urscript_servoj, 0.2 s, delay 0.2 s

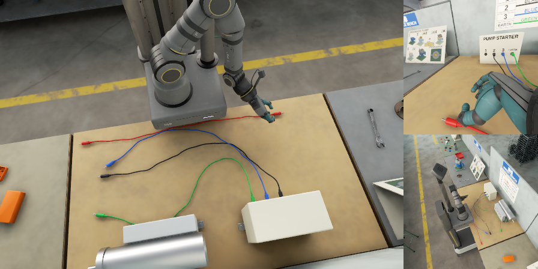R joints -98 32 -12 143 49 -50 63, 206 366 63, 9 76 -65, 99 -12 0, 18, tips 14 18 90, 14 60 91, 5 37 62. Torso joints 574. Base. Camera 617 31 918, -41 5 -91, 19 98 -3
servoj([-1.7026, 0.5582, -0.2163, 2.4980, 0.8513, -0.8779, 1.1080])
rq_move(198)
set_thumb([0.014, 0.018, 0.090])
set_index([0.014, 0.060, 0.091])
set_middle([0.005, 0.037, 0.062])
set_torso([0.574])
set_base([0.000, 0.000, 0.0000])

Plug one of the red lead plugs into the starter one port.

servoj([-1.7261, 0.6361, -0.1658, 2.4900, 0.8384, -0.9412, 1.1609])
